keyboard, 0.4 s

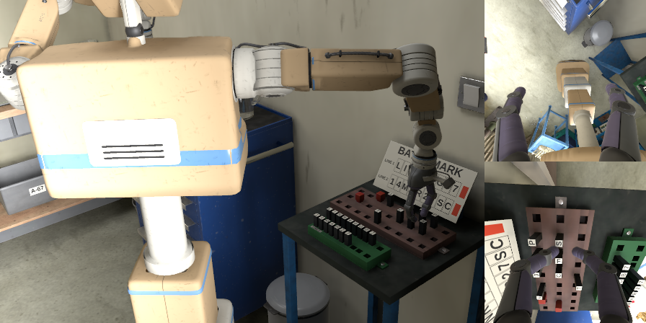R 412 773 1198, -1 100 0, -82 0 -57, 21, tips 0 -19 146, 0 19 147. L -307 471 1490, 0 100 0, 100 0 -9, 126, tips 0 75 146, 0 -74 147. Base. Camera 859, -3 44 90, 100 8 0

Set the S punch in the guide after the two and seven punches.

R> d10 f30 w2 x1
